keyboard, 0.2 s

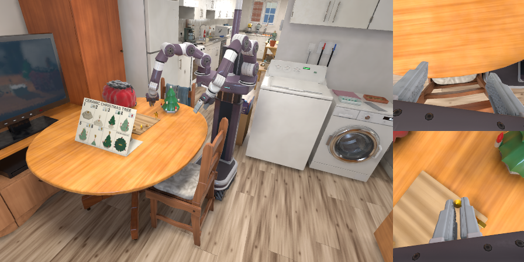R -327 685 1585, -20 85 49, 92 -1 38, 12. L 59 536 1210, -40 90 20, 60 9 79, 94. Base. Camera 822, 3 50 87, 100 -6 0

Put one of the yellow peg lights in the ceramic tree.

R> d32 r10 w28 e12 x12
